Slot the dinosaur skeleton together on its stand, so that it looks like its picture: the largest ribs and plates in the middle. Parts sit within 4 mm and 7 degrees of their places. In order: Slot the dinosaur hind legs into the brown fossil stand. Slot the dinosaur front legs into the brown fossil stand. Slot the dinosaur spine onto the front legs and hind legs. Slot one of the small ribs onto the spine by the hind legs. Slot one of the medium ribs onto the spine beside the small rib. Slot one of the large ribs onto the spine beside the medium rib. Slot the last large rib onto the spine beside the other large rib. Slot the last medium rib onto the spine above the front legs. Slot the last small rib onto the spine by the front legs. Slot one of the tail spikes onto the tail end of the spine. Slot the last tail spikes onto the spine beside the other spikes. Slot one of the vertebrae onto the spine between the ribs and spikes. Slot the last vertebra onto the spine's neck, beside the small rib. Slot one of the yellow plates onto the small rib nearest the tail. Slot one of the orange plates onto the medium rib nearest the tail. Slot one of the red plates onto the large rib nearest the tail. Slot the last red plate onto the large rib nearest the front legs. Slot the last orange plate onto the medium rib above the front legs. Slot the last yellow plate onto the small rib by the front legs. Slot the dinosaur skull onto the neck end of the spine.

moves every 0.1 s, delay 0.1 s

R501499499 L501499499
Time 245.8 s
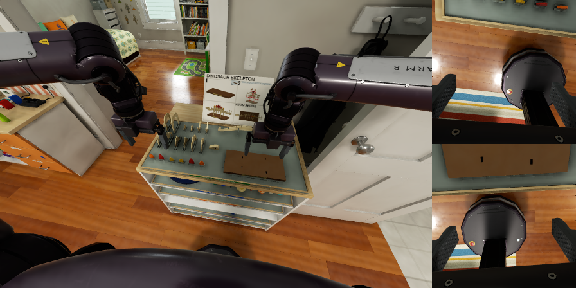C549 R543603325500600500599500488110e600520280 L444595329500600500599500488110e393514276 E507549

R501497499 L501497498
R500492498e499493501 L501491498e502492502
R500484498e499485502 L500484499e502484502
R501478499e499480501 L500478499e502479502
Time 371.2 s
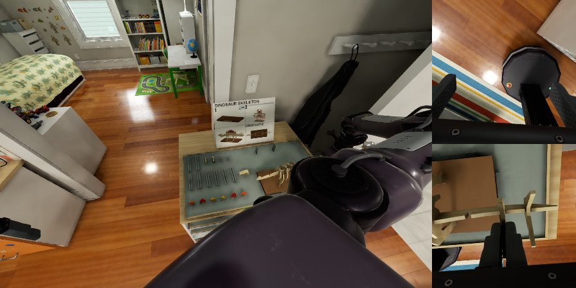C548 R642659355500600500598500518004e610549298 L389595255500600500576500564110e392514182 E460548

R500505499
R499505499
R499504499
R500503498
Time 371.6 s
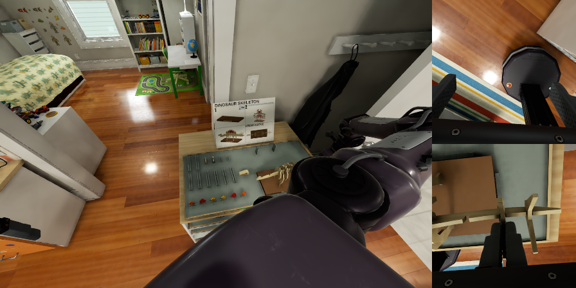C548 R642662355500600500598500518004e610550300 L389595255500600500576500564110e392514182 E460548

hold
R500500498
hold
hold
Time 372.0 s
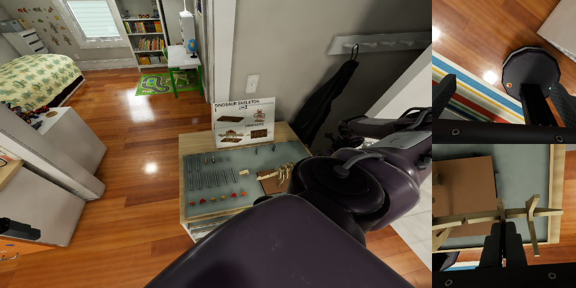C548 R642663355500600500598500518004e610550300 L389595255500600500576500564110e392514181 E460548

hold
R500499499500500500511
hold
hold
hold
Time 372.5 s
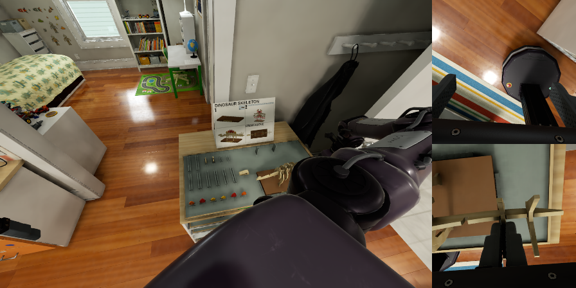C548 R642663355500600500598500518004e610550300 L389595255500600500576500564110e392514182 E460548

hold
hold
R500494498
R500485498
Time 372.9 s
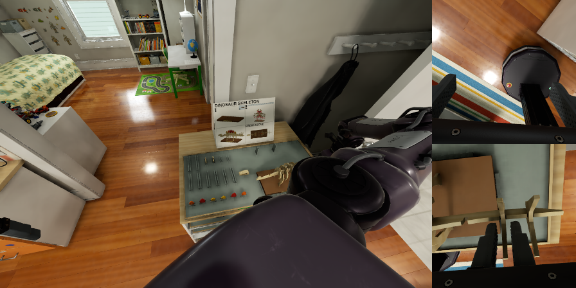C548 R642663355500600500598500518015e610550300 L389595255500600500576500564110e392514182 E460548

R500478499500500500505e504496491
R499474499
R494473500
R486474501
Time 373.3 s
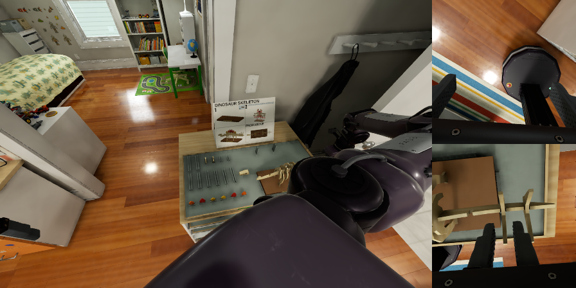C548 R641655355500600500598500518020e611547296 L389594255500600500576500564110e392514181 E460548

R473479504
R460488507
R451496509
R449502509
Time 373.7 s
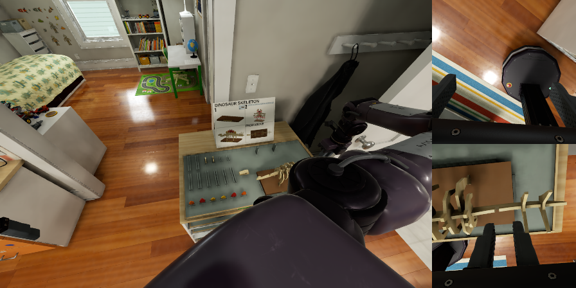C548 R627646358500600500598500518020e612544292 L389594255500600500576500564110e392514182 E460548

R449505509
R450505509
R449505509
R449505509
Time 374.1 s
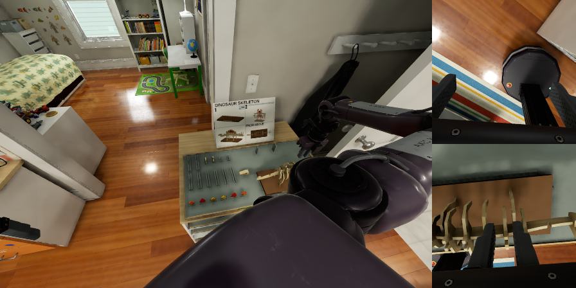C548 R605648362500600500598500518020e611546296 L390594255500600500576500564110e392514182 E460548

R449505509
R449505508
R449505508
R449505509
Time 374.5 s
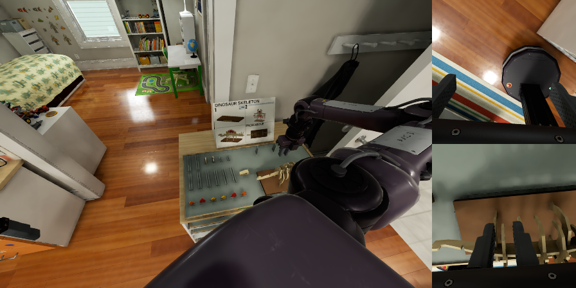C548 R586651366500600500598500518020e608548303 L390594255500600500576500564110e392514181 E460548

R450505509
R450505509
R450505509
R449505508
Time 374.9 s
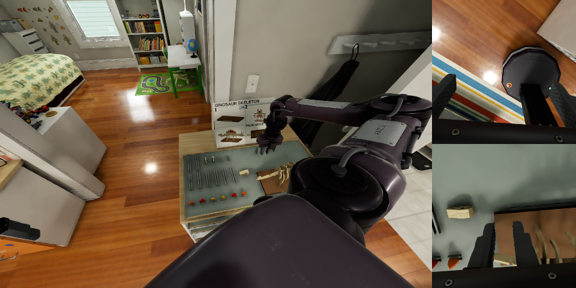C548 R563653370500600500598500518020e601552315 L390594255500600500576500564110e393514181 E460548

R449505508
R450505509e468507529
R450505509
R449504510
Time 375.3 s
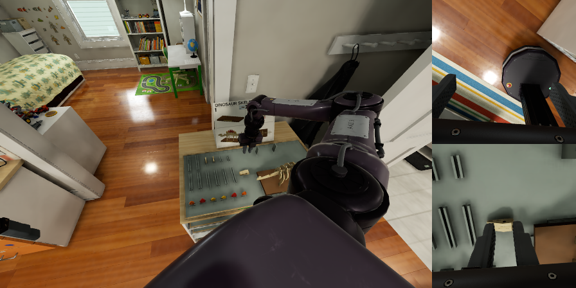C548 R541656374500600499598500518020e589556327 L390595255500600500576500564110e393514181 E460548

R450505508
R450506508
R451509508
R452513508
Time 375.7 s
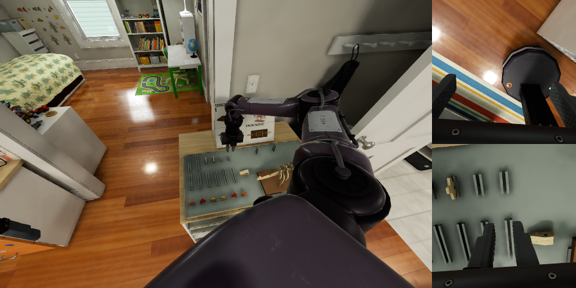C548 R519659379500600500598500518020e572560337 L390595255500600500576500564110e393514181 E460548

R457520507
R466528506
R479530504e466515501
R491525501e477511500
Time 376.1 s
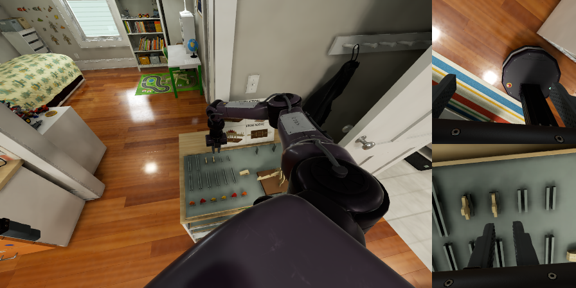C548 R499670383500600499598500518020e550568341 L390595255500600500576500564110e393514181 E460548

R498515499
R501505499
hold
R501499499
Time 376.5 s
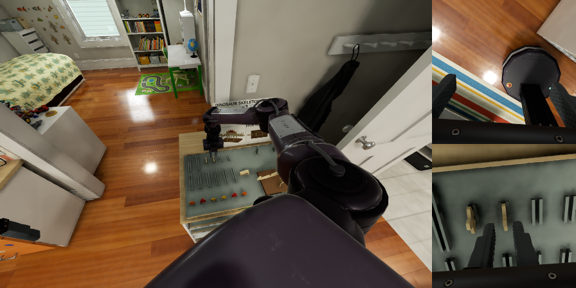C548 R497676383500600500598500518020e547570341 L390595255500600500576500564110e393514181 E460548

hold
R500503499
R501508498501499500500
R501512498
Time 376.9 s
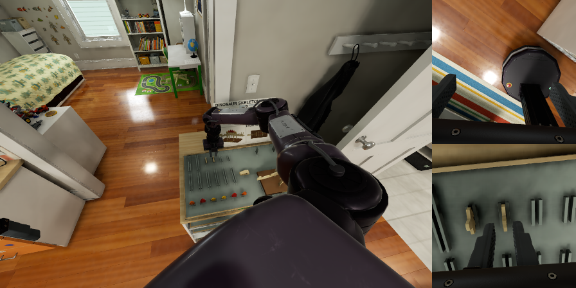C548 R497677383500600500598500518020e547571341 L390595255500600500576500564110e393514181 E460548

R501512499
R501508499
R501504498
hold
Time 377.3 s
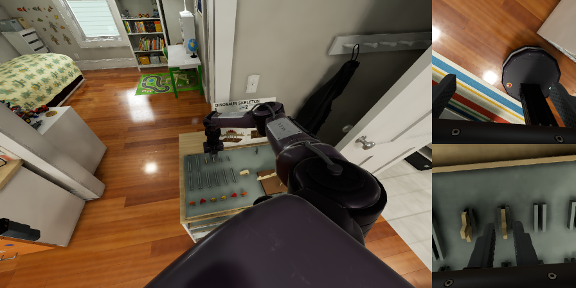C548 R498682383500600500598500519020e545573340 L390595255500600500576500564110e393514181 E460548

hold
R500498499500500501480
hold
R501499499500500500500
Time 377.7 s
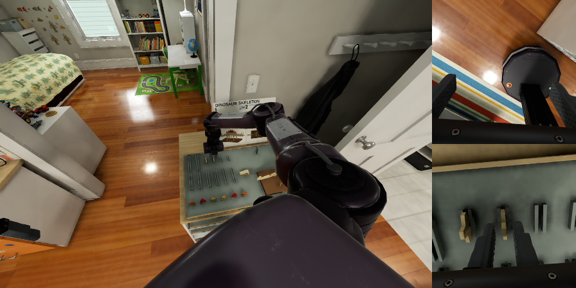C548 R497682383499600500598501519020e546573340 L390595255500600500576500564110e393514181 E460548

hold
hold
hold
R500494498
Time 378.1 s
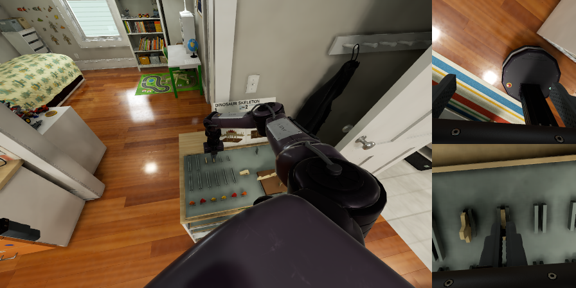C548 R498682383500600500598500519004e546573340 L390595255500600500576500564110e393514181 E460548

R501485498
R508477498
R521473495
R533473492
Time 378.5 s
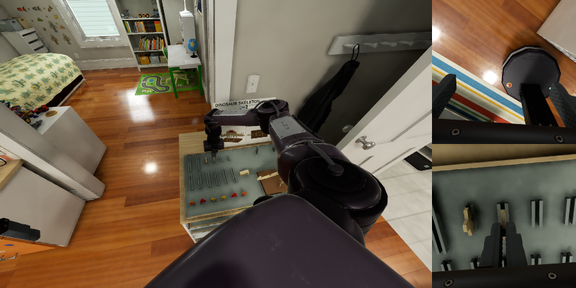C548 R500675382500600501598500519004e554568341 L390595255500600500576500564110e393514181 E460548

R544477489
R550481488
R550483489
R550484489
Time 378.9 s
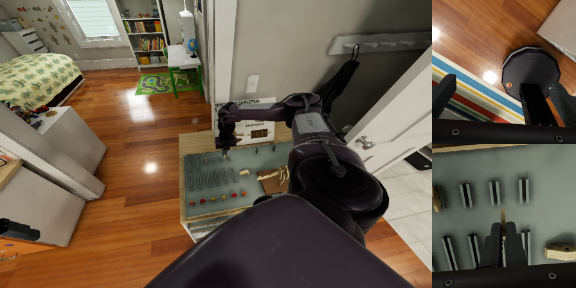C548 R516666379499600501598500519004e569563338 L390595255500600500576500564110e393514181 E460548

R550484489
R550483488
R550483488
R550483488
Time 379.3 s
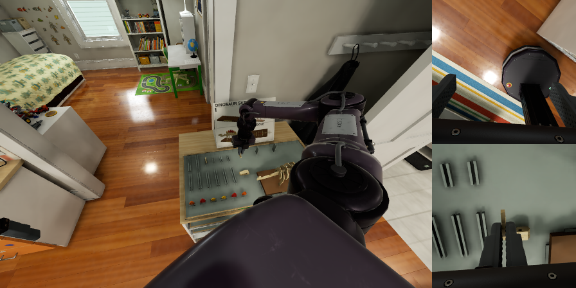C548 R541658374500600501598500519004e591556325 L390595255500600500576500564110e393514181 E460548

R550483488
R550483488
R549484489
R549484489e520494472
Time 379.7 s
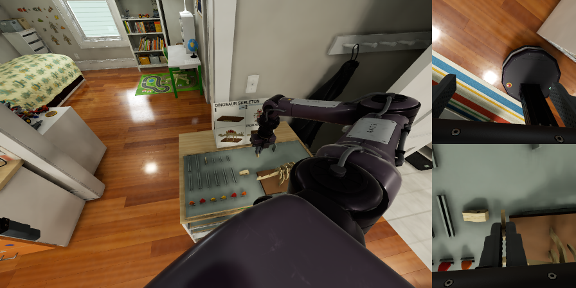C548 R561652370499600501598500519004e601552315 L390595255500600500576500564110e393514181 E460548

R550483488e518497471
R550483488
R550483488
R550484488e508486479
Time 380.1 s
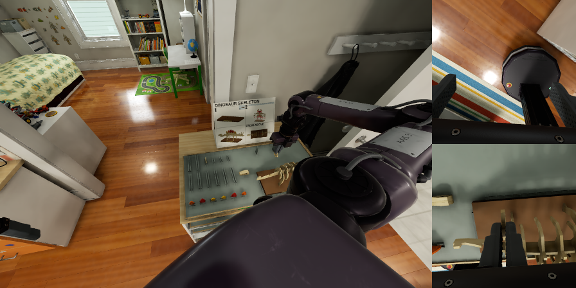C548 R583645366499600501598501519004e609549301 L390595255500600500576500564110e392514181 E460548

R550484489e505481483
R551486489e503481486
R551490489
R550497488
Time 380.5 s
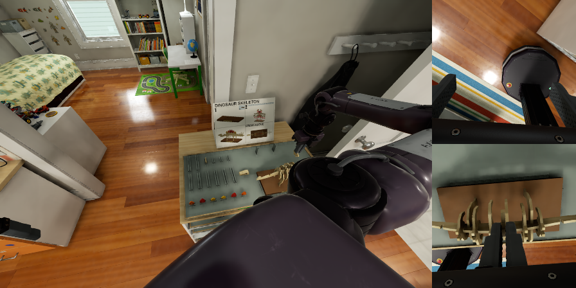C548 R608639361499600500598501519004e612541291 L390595255500600500576500564110e392514182 E460548

R549506488500501499500
R542518490
R529529493
R516531496
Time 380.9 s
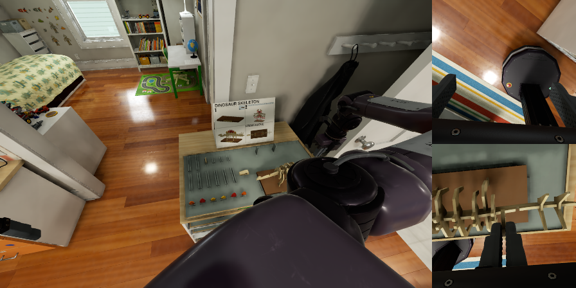C548 R627644357500600500598500518004e612541293 L390595255500600500576500564110e392514182 E460548

R507526498
R502516498
R499506498
hold
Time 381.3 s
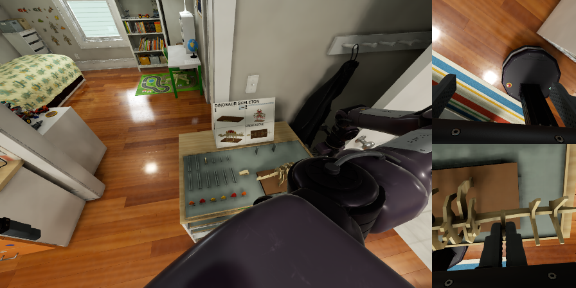C548 R630654356500600500598500518004e611544295 L389595255500600500576500564110e392514181 E460548

hold
hold
R500500498
R500501497500500501500
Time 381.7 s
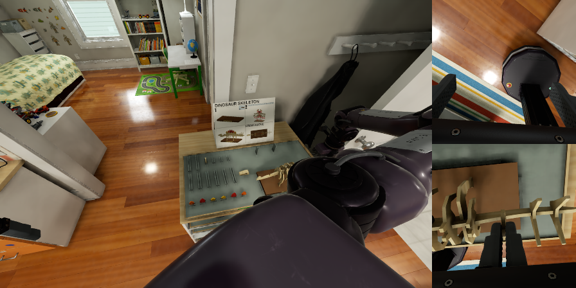C548 R630654356500600500598500518004e611544295 L389595255500600500576500564110e392514182 E460548

R499501497
R500502498
R500503499
R500503499
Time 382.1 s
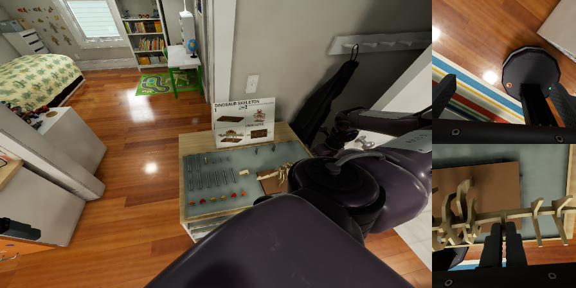C548 R630655356499600500598501518004e611544296 L389595255500600500576500564110e392514182 E460548

R500504499
R500505499
R500506498
R500506498
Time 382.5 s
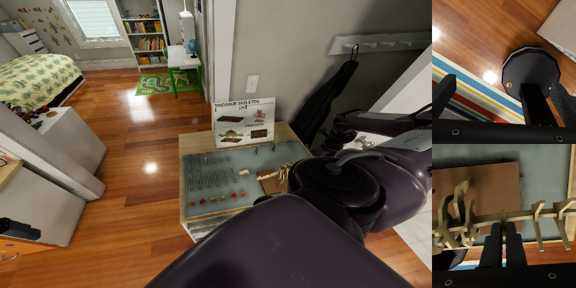C548 R630658356499600500598501518004e611545297 L389595255500600500576500564110e392514182 E460548

R500506499
R499505499
R499503499
R500501498
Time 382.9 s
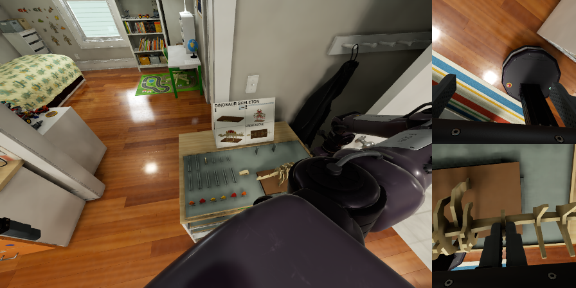C548 R630661356499600500598501518004e611546298 L389595255500600500576500564110e392514182 E460548

R500500498
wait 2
R500499499500500500510
R500499499500500500509
hold
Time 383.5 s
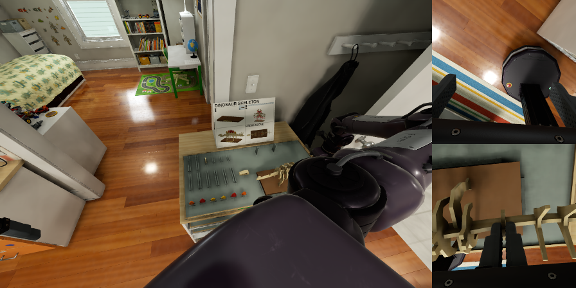C548 R630661356499600500598501518004e610546298 L389595255500600500576500564110e392514182 E460548

hold
hold
hold
R500497498500500500507
